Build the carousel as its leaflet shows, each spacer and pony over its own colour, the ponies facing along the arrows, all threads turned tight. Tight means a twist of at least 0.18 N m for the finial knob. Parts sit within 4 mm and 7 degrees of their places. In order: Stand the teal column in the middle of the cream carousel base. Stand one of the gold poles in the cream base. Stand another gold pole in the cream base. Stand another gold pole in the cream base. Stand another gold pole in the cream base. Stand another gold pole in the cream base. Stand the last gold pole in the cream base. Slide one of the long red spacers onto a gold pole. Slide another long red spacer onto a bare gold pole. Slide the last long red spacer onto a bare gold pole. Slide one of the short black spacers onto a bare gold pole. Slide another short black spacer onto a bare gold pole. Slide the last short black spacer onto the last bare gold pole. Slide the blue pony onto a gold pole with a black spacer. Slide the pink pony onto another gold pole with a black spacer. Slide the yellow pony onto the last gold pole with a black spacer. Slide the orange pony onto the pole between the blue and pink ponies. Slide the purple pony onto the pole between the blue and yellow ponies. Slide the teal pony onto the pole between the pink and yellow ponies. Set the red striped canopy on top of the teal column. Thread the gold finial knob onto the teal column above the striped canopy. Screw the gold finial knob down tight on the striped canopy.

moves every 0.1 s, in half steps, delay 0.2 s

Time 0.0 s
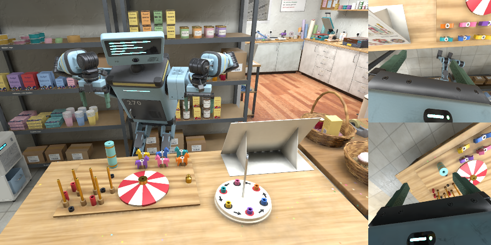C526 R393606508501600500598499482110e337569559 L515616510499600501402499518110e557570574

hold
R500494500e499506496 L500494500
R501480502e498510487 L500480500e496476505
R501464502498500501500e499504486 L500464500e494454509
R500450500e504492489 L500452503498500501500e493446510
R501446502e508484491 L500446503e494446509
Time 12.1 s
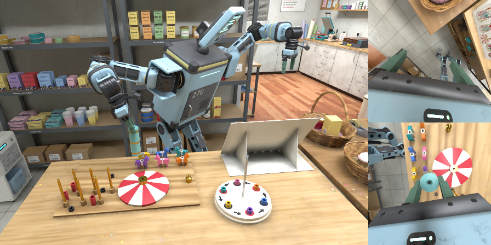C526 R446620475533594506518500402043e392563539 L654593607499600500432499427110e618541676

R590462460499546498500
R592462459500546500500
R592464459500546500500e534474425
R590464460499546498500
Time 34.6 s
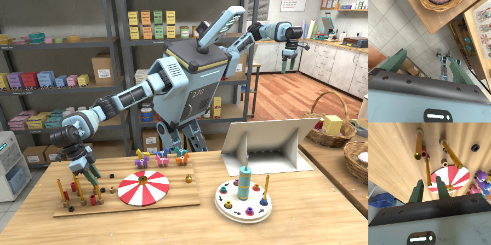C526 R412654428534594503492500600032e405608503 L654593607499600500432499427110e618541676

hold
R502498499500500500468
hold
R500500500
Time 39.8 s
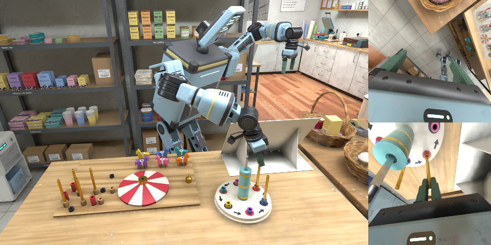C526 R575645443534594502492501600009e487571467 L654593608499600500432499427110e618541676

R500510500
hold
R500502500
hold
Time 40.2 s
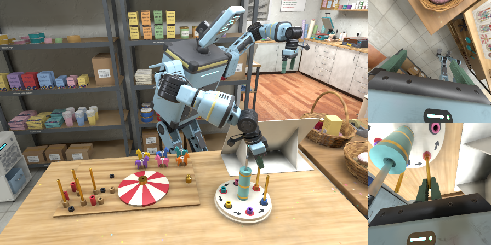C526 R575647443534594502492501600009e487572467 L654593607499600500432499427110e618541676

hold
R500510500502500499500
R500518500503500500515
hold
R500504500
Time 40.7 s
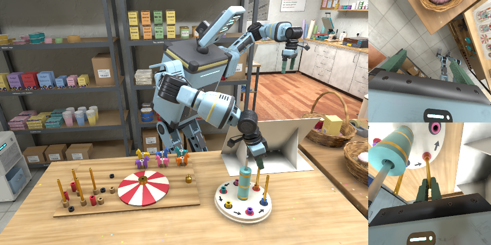C526 R575649443534594503492500600010e488573467 L654593608499600500432499427110e618541676

hold
R498500501
hold
hold
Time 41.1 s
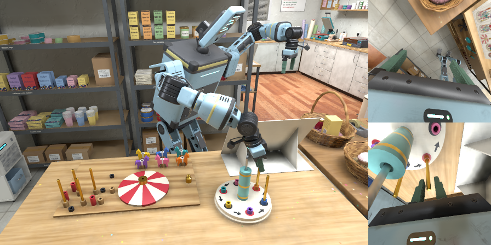C526 R575650443534594503492499600024e488573467 L654593608499600500432499427110e618541676

hold
hold
R500476500
R499450498
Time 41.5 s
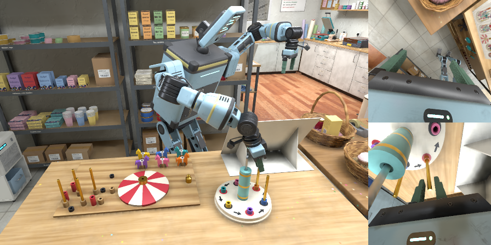C526 R575650443534594503492499600024e488573467 L654593608499600500432499427110e618541676

R492428499e480468503
R480420500e466468501
R451428501500500500500
R423442500500500500508
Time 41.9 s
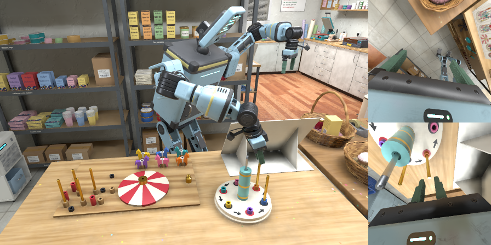C526 R573636443534594503492499600024e483567467 L654593608499600500432499427110e618541676

R403462500
R397474499
R396484500500500500500e394514509
R394490502e394524514
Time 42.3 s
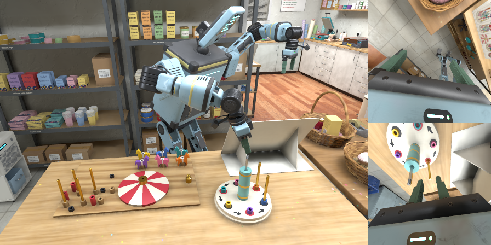C526 R553626443534594503492500600032e463563468 L654593608499600500432499427110e618541676

R393494500e400530520
R393498500e402538526
R393500500e405550530
R393502500
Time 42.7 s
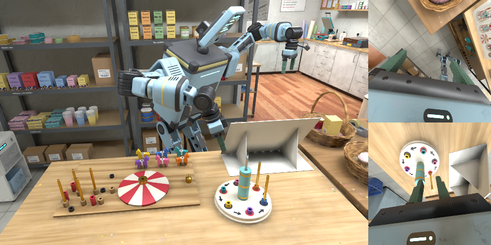C526 R530624443535594502492500600032e440570472 L654593608499600500432499427110e618541676

R393506500
R392506498
R392508498
R393510500
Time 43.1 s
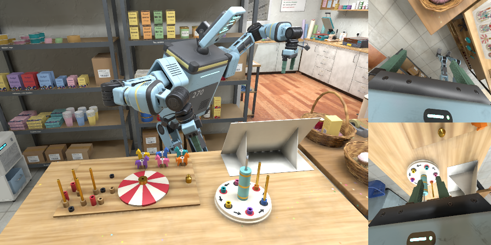C526 R506625443535594502492500600032e422584481 L654593608499600500432499427110e618541676

R393510500e452570553
R392512498e459560553
R392514498
R390516500
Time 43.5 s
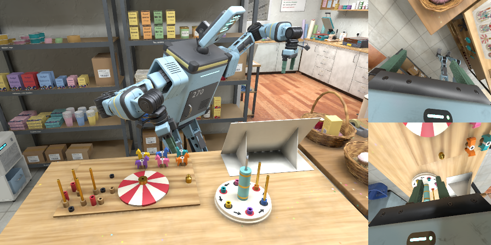C526 R483627443535594502492501600032e411600492 L654593607499600499432499427110e618541676

R392512498
R393514500e470516550
R392516498501500502500e464488549
R392516498e466478545
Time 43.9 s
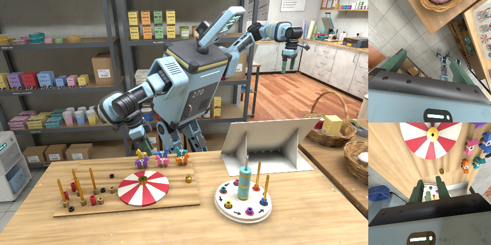C526 R459630443535594502492500600032e405609503 L654593607499600500432499427110e618541676

R394516499e469474543
R394518499e476482538
R393518500e484494529
R396520500500500500500e486490525
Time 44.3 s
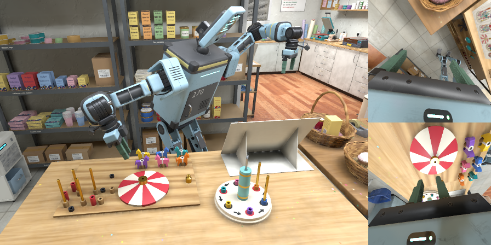C526 R436634443535594503492500600032e398605513 L654593608499600500432499427110e618541676

R396522500e487480520
R397524499e492482509
R410526500e496492505
R427528499
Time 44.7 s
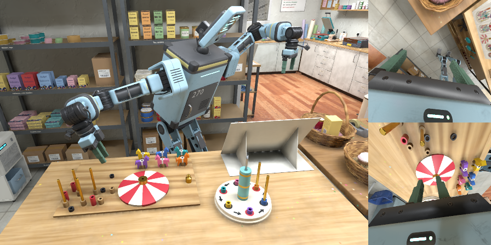C526 R412638443535594503492500600032e396602517 L654593608499600500432499427110e618541676

R457530499
R487532500
R500534500
R500532500
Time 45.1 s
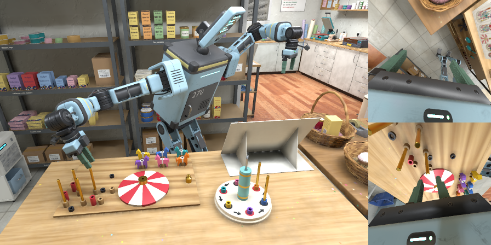C526 R402645443535594503492500600032e396602517 L654593608499600500432499427110e618541676

R500532500
R500532500
R500528500
R500522500
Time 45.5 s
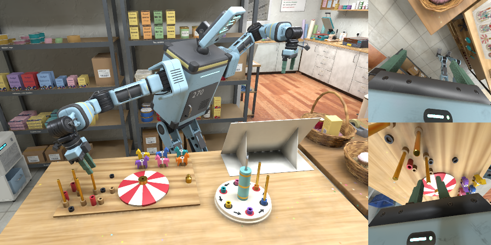C526 R402652443534594503492500600032e396604518 L654593608499600500432499427110e618541676

R502512499
hold
R500500500
hold
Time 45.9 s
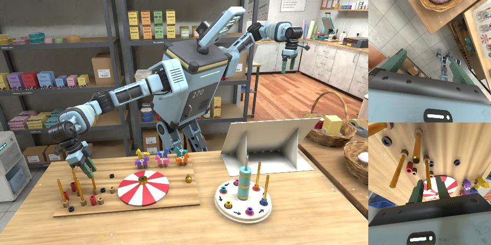C526 R402655443534594502492500600032e396605518 L654593608499600500432499427110e618541676

R500500500500500500492
hold
R499500498500500500474
hold
hold
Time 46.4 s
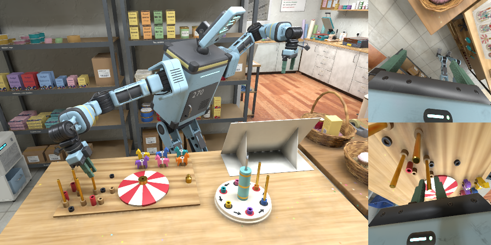C526 R402655443534594502492500600010e396605517 L654593608499600500432499427110e618541676

hold
R500496500
R500476500
R501456502
R509442498
